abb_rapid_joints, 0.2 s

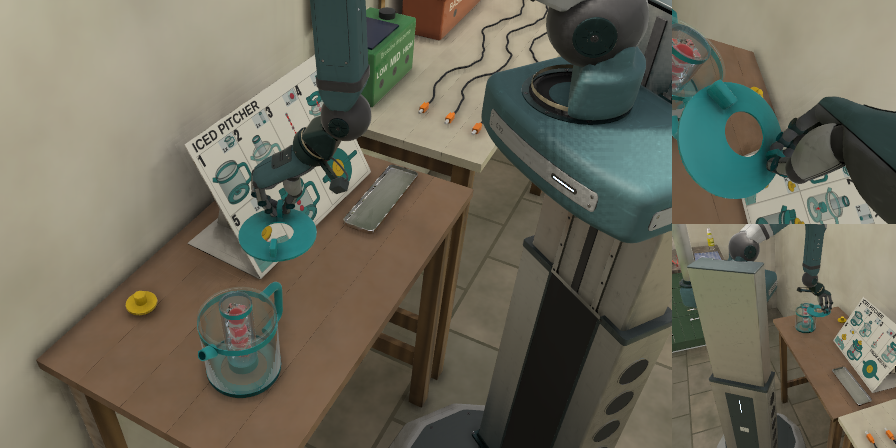R joints 43 56 129 -43 -21, 376 -292 217, -10 -20 -97, 89 -45 0, 4, tips 16 37 124, 22 56 125, 4 56 125. Torso joints 935. Base. Camera 679 581 974, -32 -68 -65, -90 43 0
MoveAbsJ [43.1,55.5,128.6,-42.8,-20.9], vmax, fine, tool0;
g_MoveTo 4.3;
Set_thumb [15.5,36.9,124.4];
Set_index [22.0,56.1,125.4];
Set_middle [3.8,56.3,125.3];
Set_torso [935.4];
Set_base [0.0,0.0,0.0];

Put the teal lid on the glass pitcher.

MoveAbsJ [36.2,53.5,126.5,-38.6,-20.0], vmax, fine, tool0;
g_MoveTo 0.0;
Set_thumb [17.3,57.8,115.7];
Set_index [20.4,42.4,119.5];
Set_middle [4.3,48.5,121.6];
Set_base [0.1,0.0,0.0];
